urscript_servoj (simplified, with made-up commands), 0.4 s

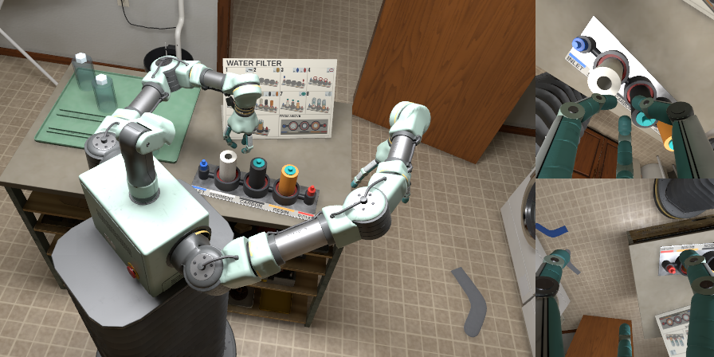R joints 117 31 -108 60 -110 122 74, 599 -285 321, 0 0 -100, 0 100 0, 142, tips 0 -82 147, 71 41 147, -71 41 147. L joints 88 34 -74 110 -134 133 46, 455 143 194, -2 0 -100, 95 31 -2, 23, tips 0 19 146, 17 -10 146, -18 -10 147. Torso joints 379. Base. Camera -267 -609 1321, 48 41 -78, 73 -68 9
right: servoj([2.0504, 0.5433, -1.8890, 1.0400, -1.9285, 2.1321, 1.2976])
right: rq_move(0)
right: set_thumb([0.000, -0.082, 0.147])
right: set_index([0.071, 0.041, 0.147])
right: set_middle([-0.071, 0.041, 0.147])
left: servoj([1.5345, 0.5925, -1.2898, 1.9167, -2.3455, 2.3136, 0.7942])
left: rq_move(213)
left: set_thumb([0.000, 0.019, 0.146])
left: set_index([0.017, -0.010, 0.146])
left: set_middle([-0.018, -0.010, 0.147])
set_torso([0.379])
set_base([0.000, 0.000, 0.0000])

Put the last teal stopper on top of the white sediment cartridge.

right: servoj([2.0522, 0.5408, -1.8911, 1.0353, -1.9284, 2.1348, 1.2935])
left: servoj([1.5172, 0.9400, -1.2513, 2.1322, -2.2795, 2.3046, 0.6224])
left: set_index([0.017, -0.009, 0.147])
left: set_middle([-0.017, -0.009, 0.147])
set_torso([0.378])
